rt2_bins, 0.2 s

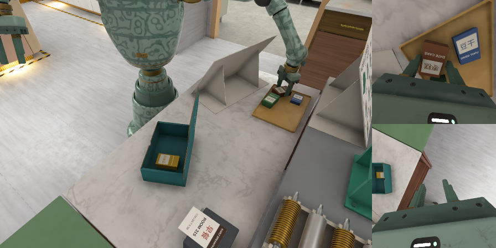R 583 -271 372, 41 6 -91, 15 -99 0, 42. L 173 734 34, -1 1 -100, 93 38 0, 62. Base. Camera 1132 322 702, -70 -7 -71, -10 99 0

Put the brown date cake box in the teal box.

0 128 128 128 128 128 128 157 128 128 125 130 128 128 118 128 128 128
